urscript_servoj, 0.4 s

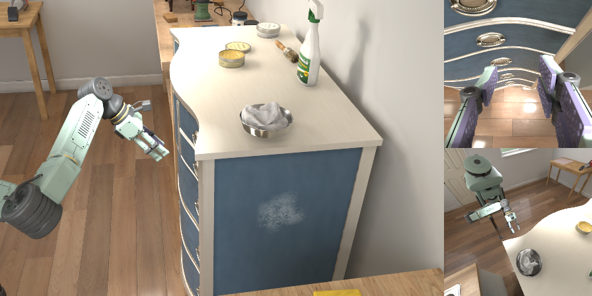R joints 55 105 -61 121 -98 92 67, 728 58 1043, 63 1 -78, 1 -100 -1, 46. Torso joints 591. Camera 719 -1046 1780, 15 82 -56, 99 -16 2
servoj([0.9619, 1.8341, -1.0623, 2.1061, -1.7148, 1.5986, 1.1778])
rq_move(156)
set_torso([0.591])

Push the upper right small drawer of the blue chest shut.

servoj([0.9703, 1.8383, -1.0458, 2.1243, -1.6936, 1.6130, 1.1904])
rq_move(127)
